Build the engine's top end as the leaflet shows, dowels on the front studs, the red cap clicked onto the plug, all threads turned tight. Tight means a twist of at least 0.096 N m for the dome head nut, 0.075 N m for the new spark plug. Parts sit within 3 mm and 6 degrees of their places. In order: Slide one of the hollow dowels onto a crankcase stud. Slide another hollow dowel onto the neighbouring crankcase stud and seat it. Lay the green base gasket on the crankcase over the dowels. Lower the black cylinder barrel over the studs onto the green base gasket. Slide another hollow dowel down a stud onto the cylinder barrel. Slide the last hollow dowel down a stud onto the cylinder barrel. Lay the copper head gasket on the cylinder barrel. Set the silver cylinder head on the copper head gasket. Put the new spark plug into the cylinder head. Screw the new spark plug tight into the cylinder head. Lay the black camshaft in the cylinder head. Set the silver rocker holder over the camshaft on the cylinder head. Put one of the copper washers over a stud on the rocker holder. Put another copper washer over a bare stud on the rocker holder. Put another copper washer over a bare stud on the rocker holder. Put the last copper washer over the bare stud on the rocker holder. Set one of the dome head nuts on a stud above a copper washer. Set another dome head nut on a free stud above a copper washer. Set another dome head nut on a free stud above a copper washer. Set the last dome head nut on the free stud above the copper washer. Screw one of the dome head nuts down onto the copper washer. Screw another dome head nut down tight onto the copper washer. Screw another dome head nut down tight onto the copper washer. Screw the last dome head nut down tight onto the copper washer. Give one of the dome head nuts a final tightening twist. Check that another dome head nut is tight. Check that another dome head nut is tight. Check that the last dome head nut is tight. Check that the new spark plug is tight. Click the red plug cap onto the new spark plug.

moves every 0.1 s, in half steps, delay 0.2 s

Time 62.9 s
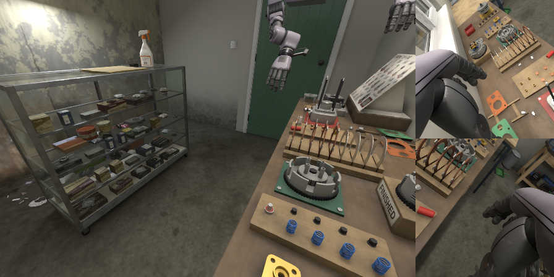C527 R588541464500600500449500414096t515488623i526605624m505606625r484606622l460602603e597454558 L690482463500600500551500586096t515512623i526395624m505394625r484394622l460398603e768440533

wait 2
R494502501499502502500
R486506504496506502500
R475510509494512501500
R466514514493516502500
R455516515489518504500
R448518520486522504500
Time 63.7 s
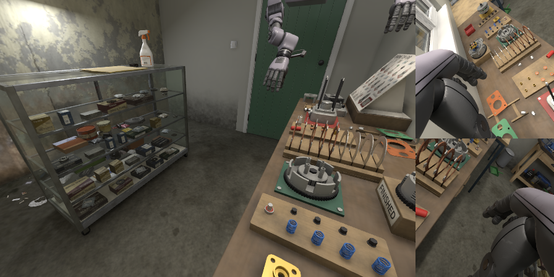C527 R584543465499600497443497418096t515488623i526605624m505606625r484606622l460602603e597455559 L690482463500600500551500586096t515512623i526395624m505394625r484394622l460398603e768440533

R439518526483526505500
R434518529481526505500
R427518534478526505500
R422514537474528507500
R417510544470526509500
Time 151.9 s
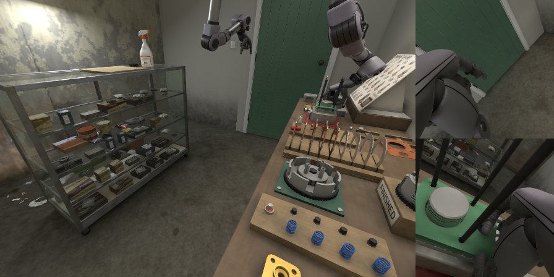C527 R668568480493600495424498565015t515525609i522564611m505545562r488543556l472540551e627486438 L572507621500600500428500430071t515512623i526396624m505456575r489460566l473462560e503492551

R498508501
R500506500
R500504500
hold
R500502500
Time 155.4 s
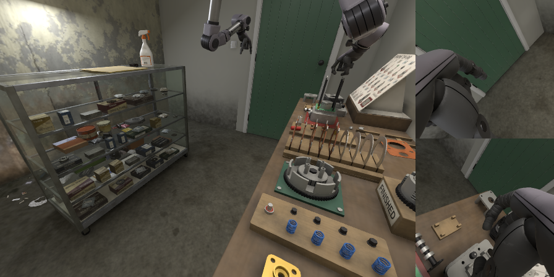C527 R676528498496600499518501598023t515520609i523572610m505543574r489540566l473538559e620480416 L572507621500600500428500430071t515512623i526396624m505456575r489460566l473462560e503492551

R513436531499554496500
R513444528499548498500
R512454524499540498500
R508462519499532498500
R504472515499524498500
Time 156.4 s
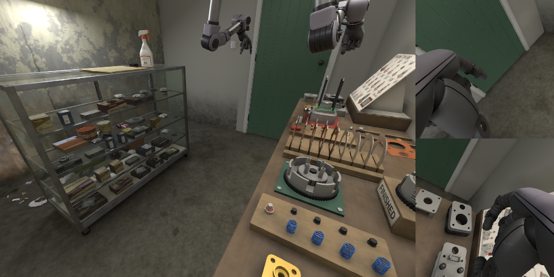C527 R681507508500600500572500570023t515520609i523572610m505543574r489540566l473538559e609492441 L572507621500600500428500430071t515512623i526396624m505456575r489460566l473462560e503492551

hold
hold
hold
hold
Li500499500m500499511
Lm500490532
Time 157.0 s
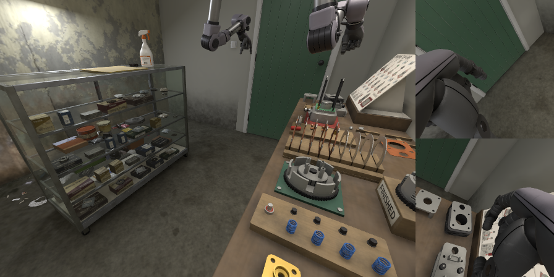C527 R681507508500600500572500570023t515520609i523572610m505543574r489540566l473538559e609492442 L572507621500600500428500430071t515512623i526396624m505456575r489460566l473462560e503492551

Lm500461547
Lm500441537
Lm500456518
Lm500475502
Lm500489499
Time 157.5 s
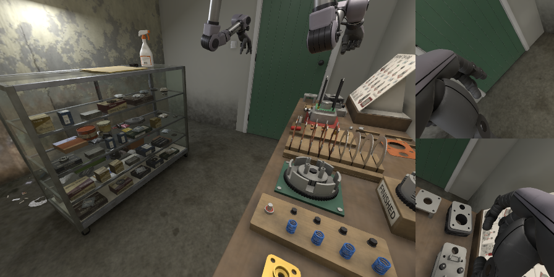C527 R681507508500600500572500570023t515520609i523572610m505543574r489540566l473538559e609492442 L572507621500600500428500430095t515512623i526395624m505411625r489460566l473462560e503492551

hold
Lm500496500 B501500502
B506499507
B513497514
B521496522
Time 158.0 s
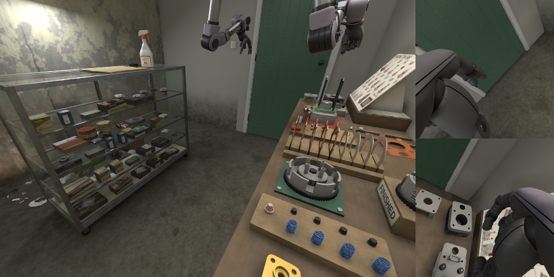C527 R681507509500600500571500570023t515520609i523572610m505543574r489540566l473538559e609492442 L571507621500600500428500430096t515512623i526395624m505393625r489460566l473462560e503492551

B528495529
B534494536
B540493542
B547492550
B551492555
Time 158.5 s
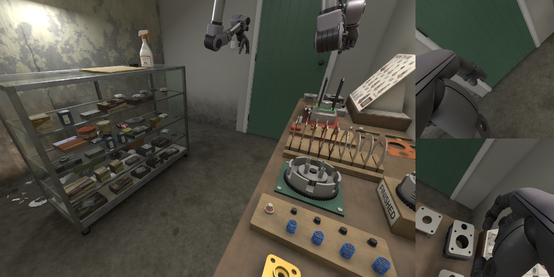C527 R690507530500600500564500577023t515520609i523572610m505543574r489540566l473538559e623492454 L569507631500600500436500423096t515512623i526395624m505393625r489460566l473462560e507492554

R500500500 B556492560
B560491564
B565490569
B568490572
B569490574
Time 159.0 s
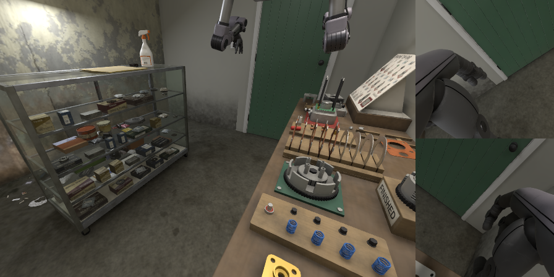C527 R702507586500600500543500590023t515520609i523572610m505543574r489540566l473538559e658492499 L560507653500600500457500410096t515512623i526395624m505393625r489460566l473462560e520492564

B570490575
B570490575
B571490576
B572490576
B569491573
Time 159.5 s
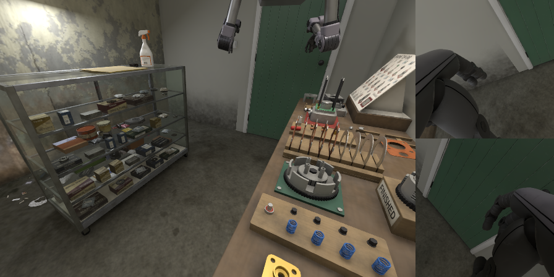C527 R700507643500600499518500598023t515520609i523572610m505543574r489540566l473538559e677492542 L545507672500600500482500402096t515512623i526395624m505393625r489460566l473462560e528492574

B567491571
B565491569
B561491566
B557491561
B551492554
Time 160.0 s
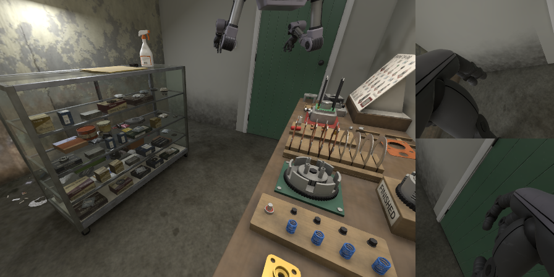C527 R678507708500600500489500599023t515520609i523572610m505543574r489540566l473538559e687492610 L522507690500600500511500401096t515512623i526395624m505393625r489460566l473462560e535492592

B546492549
B540493543
B534494538
B527495530
B521496522
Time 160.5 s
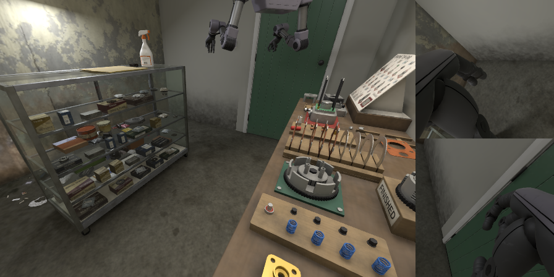C527 R658507740500600500472500596023t515520609i523572610m505543574r489540566l473538559e683492642 L507507696500600500528500404096t515512623i526395624m505393625r489460566l473462560e536492602

B515497515
B507499507
B502500503
B499500504
B499500508
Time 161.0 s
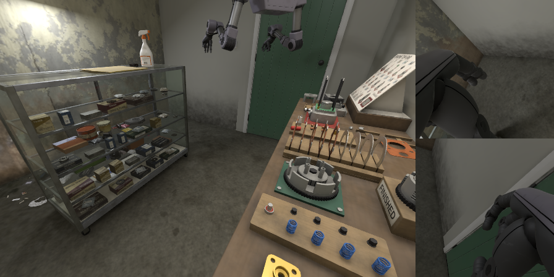C527 R649507751500600500466500594023t515520609i523572610m505543574r489540566l473538559e680492658 L501507698500600500534500406096t515512623i526395624m505393625r489460566l473462560e536492606

B500500512
B501499516
B501499520
B500500524
B500500527
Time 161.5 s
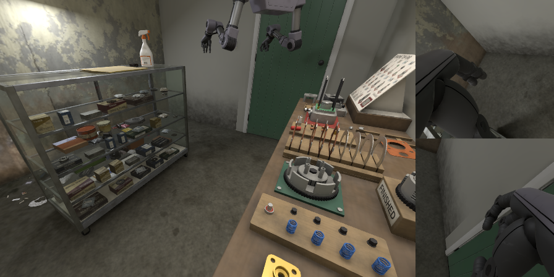C527 R644507752500600500462500593023t515520609i523572610m505543574r489540566l473538559e679492660 L498507693500600500538500407096t515512623i526395624m505393625r489460566l473462560e537492604

B500500531
B501500535
B501500538
B500500542
B500499545
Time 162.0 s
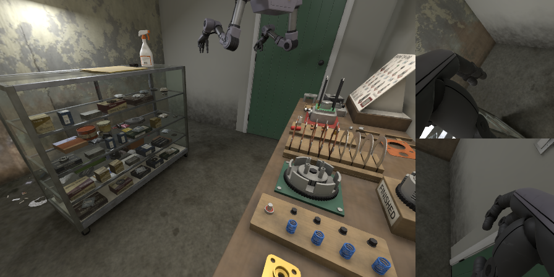C527 R629507755500600500452500588023t515520609i523572610m505543574r489540566l473538559e674492667 L491507680500600500548500412096t515512623i526395624m505393625r489460566l473462560e539492596

B500499549
B500500552
B500500554
B501500557
B501499562
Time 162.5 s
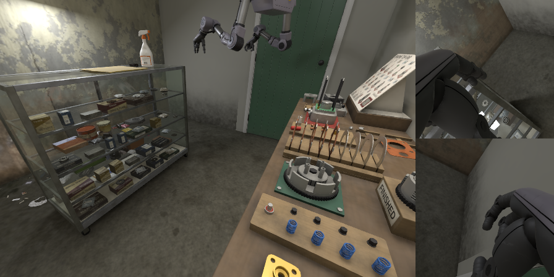C527 R602507756500600500435500576023t515520609i523572610m505543574r489540566l473538559e663492680 L482507654500600500565500424096t515512623i526395624m505393625r489460566l473462560e547492581

B500499565
B500500566
B501500568
B501500572
B500500573
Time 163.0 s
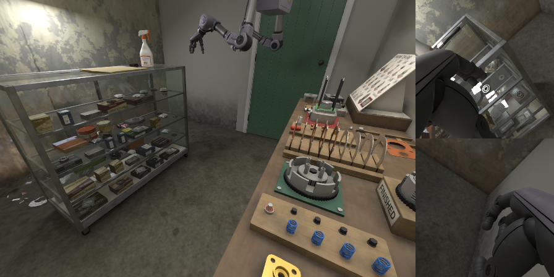C527 R569507750500600500418500558023t515520609i523572610m505543574r489540566l473538559e648492691 L478507622500600500581500442096t515512623i526395624m505393625r489460566l473462560e559492567

B500499577
B500499577
B501499580
B501500580
B501500581
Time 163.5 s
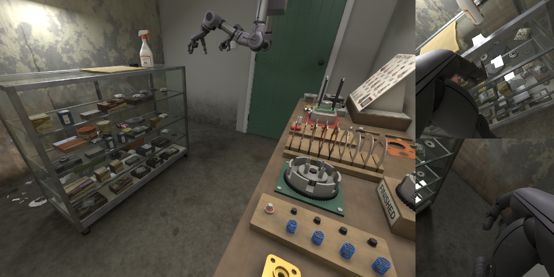C527 R538507736500600500406500535023t515520609i523572610m505543574r489540566l473538559e631492698 L483507588500600500594500465096t515512623i526395624m505393625r489460566l473462560e574492557

B500500582
B500499585
B501499585
B501499586
B501500585
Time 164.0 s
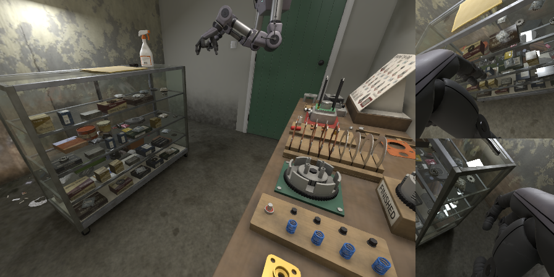C527 R504507704500600500400500500023t515520609i523572610m505543574r489540566l473538559e602492701 L503507546500600500600500499096t515512623i526395624m505393625r489460566l473462560e601492548

B500500586
B500500588
B500499588
B501499589
B501499586
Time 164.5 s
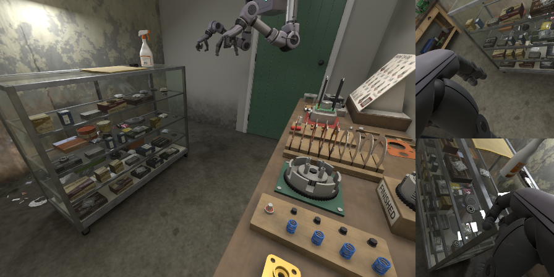C527 R485507669500600501404500471023t515520609i523572610m505543574r489540566l473538559e582492696 L531507518500600500596500529096t515512623i526395624m505393625r489460566l473462560e621492548

B501500585
B501500585
B500500584
B500499583
B500499584
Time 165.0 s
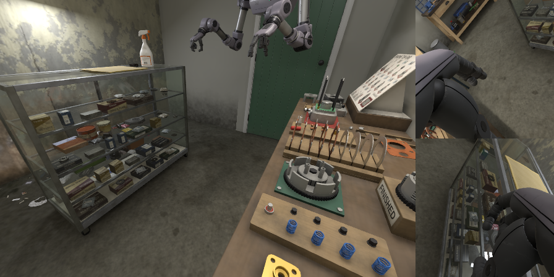C527 R477507626500600501419500442023t515520609i523572610m505543574r489540566l473538559e560492682 L569507498500600500581500558096t515512623i526395624m505393625r489460566l473462560e645492556

B501499583
B501500582
B501500579
B500500578
B500499574
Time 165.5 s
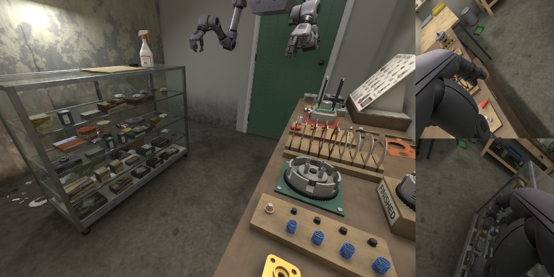C527 R483507585500600501441500419023t515520609i523572610m505543574r489540566l473538559e544492664 L609507491500600500560500580096t515512623i526395624m505393625r489460566l473462560e664492570

B501499572
B501500570
B500500567
B500500566
B500499564
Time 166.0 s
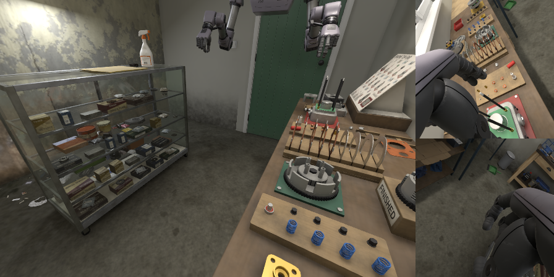C527 R500507548500600500467500405023t515520609i523572610m505543574r489540566l473538559e535492640 L649507497500600500533500594096t515512623i526395624m505393625r489460566l473462560e679492590

B501499558
B501500557
B500500554
B500500551
B500500547
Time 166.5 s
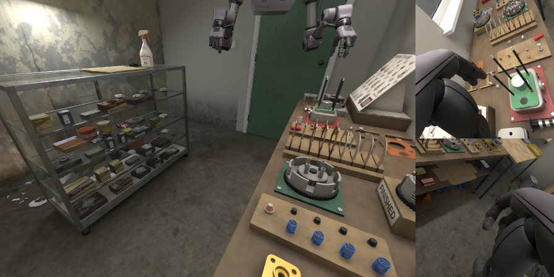C527 R518507527500600500487500401023t515520609i523572610m505543574r489540566l473538559e533492626 L674507507500600500513500599096t515512623i526395624m505393625r489460566l473462560e684492603

B500500543
B500499541
B501499537
B501500533
B500500529
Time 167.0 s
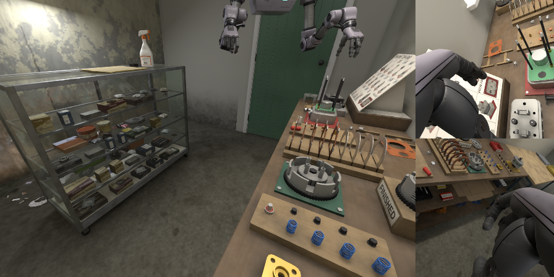C527 R536507512500600500506500400023t515520609i523572610m505543574r489540566l473538559e534492610 L694507521500600500495500600096t515512623i526395624m505393625r489460566l473462560e686492619

B500500525
B500500522
B500500518
B500500514
B500500510
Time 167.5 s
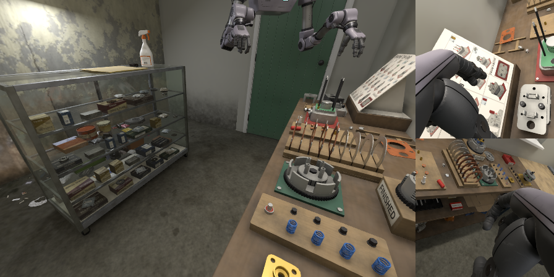C527 R547507506500600500514500401023t515520609i523572610m505543574r489540566l473538559e535492604 L702507529500600500486500599096t515512623i526395624m505393625r489460566l473462560e686492625

B500500507
hold
hold
hold
L503508505498502499500t500497501i500503501m500504500
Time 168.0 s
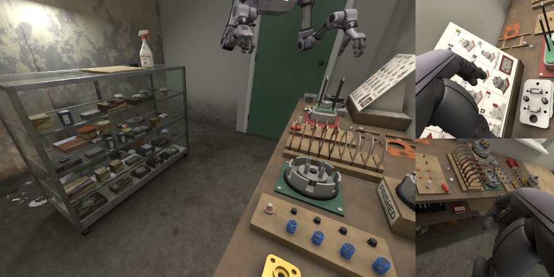C527 R550507505500600500517500401023t515520609i523572610m505543574r489540566l473538559e536492602 L705507531500600500483500599096t515512623i526395624m505393625r489460566l473462560e686492628

L506518510496504501500t500493501i499506501m500507500
L510536517493510502500t500490501i499509501m500510500
L514554525489514501500t500494500i500505500m500505500
L520572534483518502500t500495500i500504500m500505500
L521586543481522503500t500498500m500501500
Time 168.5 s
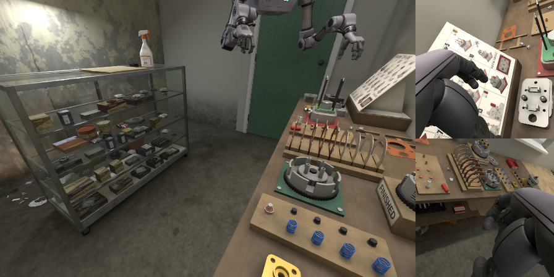C527 R550507505500600500517500401023t515520609i523572610m505543574r489540566l473538559e536492602 L707513534500600496489504599086t515504624i525403626m505402625r489460566l473462560e690490634

L526598549479526502500t500484501i499507501m500508500r500500498l500500499
L528598549477526502500t500498500i500500499m500501500r500500499l500500501
L524582542481522503500t500497500i500500499m500502500l500500501
L519560530487516503500t500506499i500499499r500500501
L516552523489512503500
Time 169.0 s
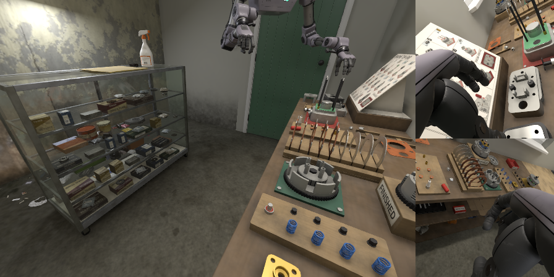C527 R550507505500600500517500401023t515520609i523572610m505543574r489540566l473538559e535492602 L713536545495598479510522597072t515495625i525407626m505407625r489460565l473462560e704479656

L514550525489512501500t500503500l500500499
L513544522489510501500
L510536517492510500500
L508532515494510500500
L509530513493508502500
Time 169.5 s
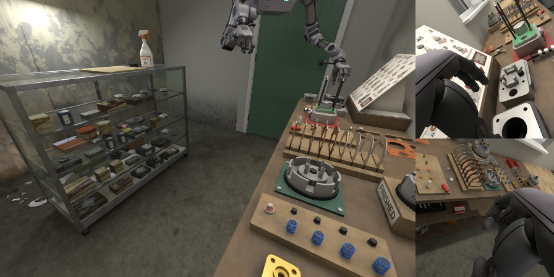C527 R550507505500600500517500401023t515520609i523572610m505543574r489540566l473538559e536492602 L717550551491594469521533592077t515499624i525407625m505407625r489460566l473462559e711474657

L508530515493508502500
L508530515496508501500
L508528515496508501500
L507528512494508500500
L509528513494508500500
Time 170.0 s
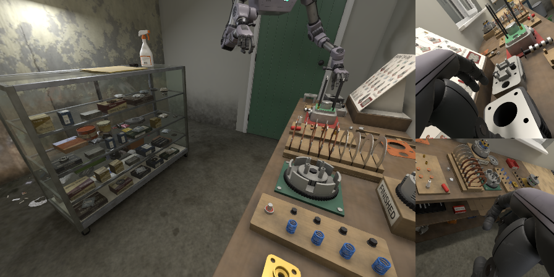C527 R550507505500600500517500401023t515520609i523572610m505543574r489540566l473538559e536492602 L719559555488592464527538588077t515499624i525407625m505407625r489460566l473462559e715473653

L507528512493508502500
L507524512495508503500
L506520510496506501500
hold
L501504502
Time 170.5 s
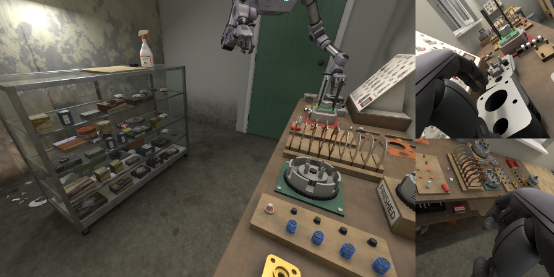C527 R550507505500600500517500401023t515520609i523572610m505543574r489540566l473538559e536492602 L721565558484590460533543584077t515499624i525407625m505407625r489460566l473462559e715475647

hold
L500500500
L500502500
L500512500
L500522500
L498532499
L498538499
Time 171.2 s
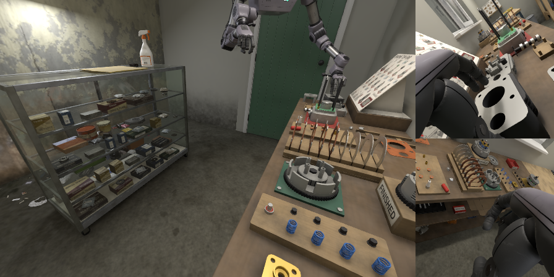C527 R550507505500600500517500401023t515520609i523572610m505543574r489540566l473538559e536492602 L721567558484590460533543584077t515499624i525407625m505407625r489460566l473462559e714476646

L501534498
L501526498
L500518500
L498512501
L498508499
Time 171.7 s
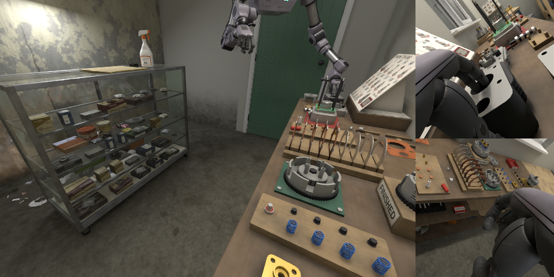C527 R550507505500600500517500401023t515520609i523572610m505543574r489540566l473538559e536492602 L721575558484590459533544584077t515499624i525407625m505407625r489460566l473462559e711480638

hold
L502500501
hold
hold
hold
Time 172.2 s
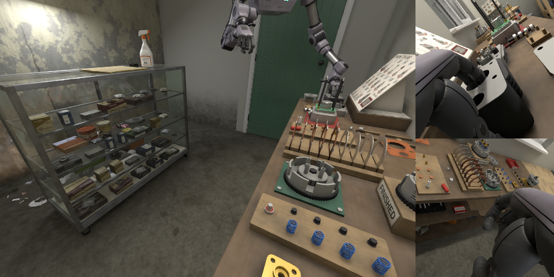C527 R550507505500600500517500401023t515520609i523572610m505543574r489540566l473538559e536492602 L721577558484590460533543584077t515499624i525407625m505407625r489460566l473462559e710481636

Lt500497500i500505500m500503500
Lt500495500i499507500m500505500
Li499507500m500505500
Lt500496500i499506500m500505500
Lt500496500i499506500m500505500
Lt500496500i500501500m500505500
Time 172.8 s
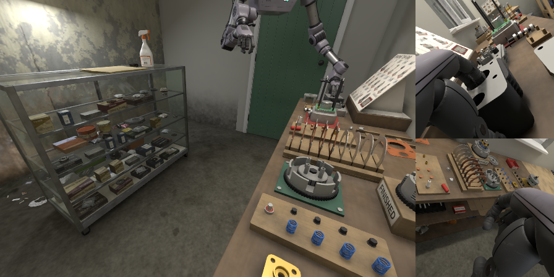C527 R550507505500600500517500401023t515520609i523572610m505543574r489540566l473538559e536492602 L721577558484590460533543584067t515495624i524414625m505412625r489460566l473462559e710481636

Lt500501500m500505500
Lt500499500i500501500m500501500
Lt501476498i499513500m500510498r500500498l500500499
Lt503453489i498524497m500521495r500500497l500500497
Lt506439477i497532493m500529490
Lt506441477m500529490r500500497
L500498500t507440475i497534491m500531489r500500497l500500498
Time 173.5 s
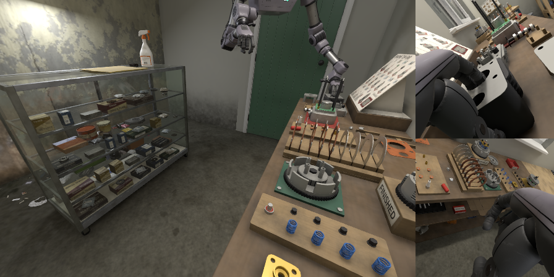C527 R550507505500600500517500401023t515520609i523572610m505543574r489540566l473538559e536492602 L721577558484590460533543584057t515490624i524418625m505418625r489460564l473462557e710481637

L499494502m500532489l500500498
L499488502r500500497l500500498
L499482502i497532492l500499498
L502476501t510440474r500499497l500499498
L501470498
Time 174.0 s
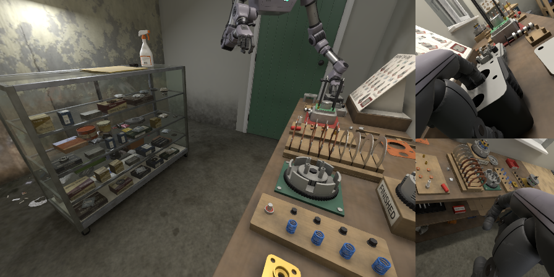C527 R550507505500600500517500401023t515520609i523572610m505543574r489540566l473538559e536492602 L721577558485591462533541585055t512490625i523420625m505419625r489460560l473462555e710481638

L501464496t511440473i498528492m500528489r500499498l500499498
L502464494
L502464501
Lt509439473r500498499l500499499
L502486501
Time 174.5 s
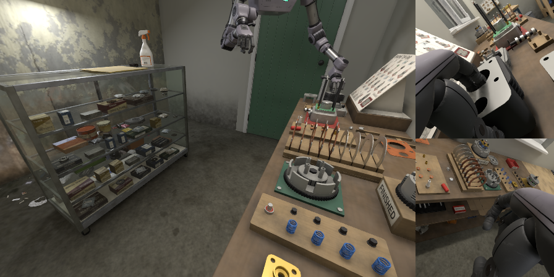C527 R550507505500600500517500401023t515520609i523572610m505543574r489540566l473538559e536492602 L721571558485591461533542585053t514490625i523423625m505421625r488459557l472461551e713477645

hold
L501490496
B498502499
B494505497
B491507495
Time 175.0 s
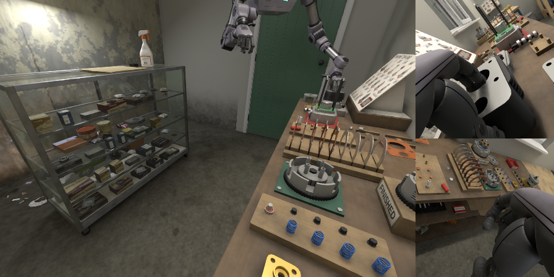C527 R550507505500600500517500401023t515520609i523572610m505543574r489540566l473538559e536492602 L720569558485591461533542585053t514490625i523423625m505421625r488457556l472460551e713477645

B494505496
hold
hold
hold
hold
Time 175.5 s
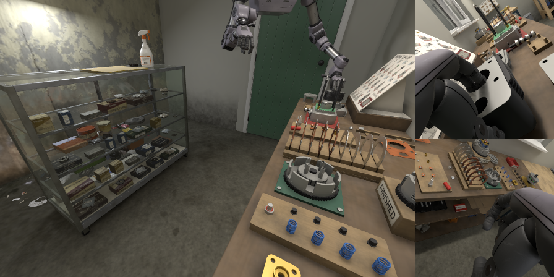C527 R550507509500600500516500401023t515520609i523572610m505543574r489540566l473538559e537492606 L722569561484591461534542584053t514490625i523423625m505421625r488457556l472460551e715477647

hold
hold
L500482494500500500500
L495474486
L487460470
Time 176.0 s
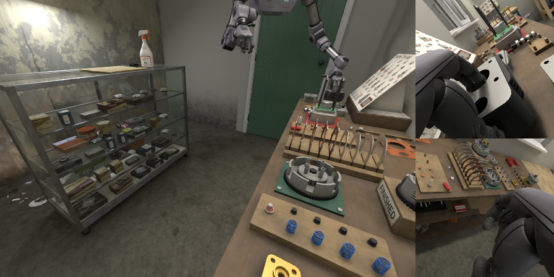C527 R550507508500600500516500401023t515520609i523572610m505543574r489540566l473538559e537492605 L721569560484591461534542584053t514490625i523423625m505421625r488457556l472460551e715477647

L480446458496502501500
L472428441496504501500
L466418431
L461406421498502501500
L461404419498502501500
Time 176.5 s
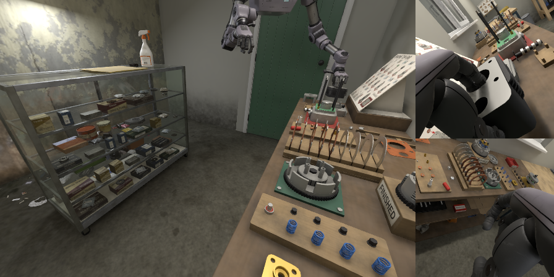C527 R550507508500600500516500401023t515520609i523572610m505543574r489540566l473538559e537492605 L717560552484592463536540584053t514490625i523423625m505422625r488457556l472460551e715476649

L462400418496502499500
L462400418496502499500
L461404419498502501500
L461406419498504501500
L459406419
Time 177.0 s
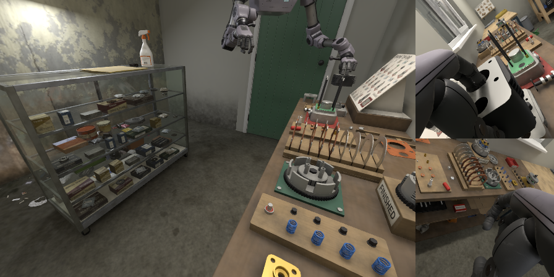C527 R550507508500600500516500401023t515520609i523572610m505543574r489540566l473538559e537492605 L706534529485593465538538584053t515490625i523423625m505421625r488457556l472460551e707483641

L457412420496502501500
L445426417498504499500
L432442414498506499500
L419464417498506499500
L413486421500506500500
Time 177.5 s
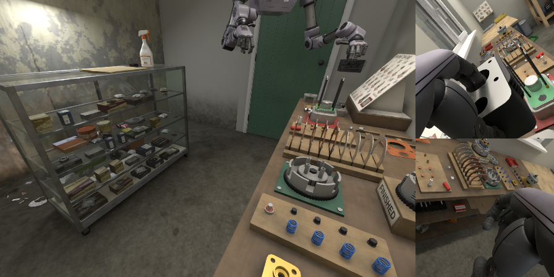C527 R550507509500600500516500401023t515520609i523572610m505543574r489540566l473538559e537492605 L695516510484593467541536584053t515490625i523423625m505422625r488457556l472460551e696489623

L409500429500506500500
L411502431498506499500
L423502440498504499500t507440474i498529492
L440500453498502499500
L461496469498502499500
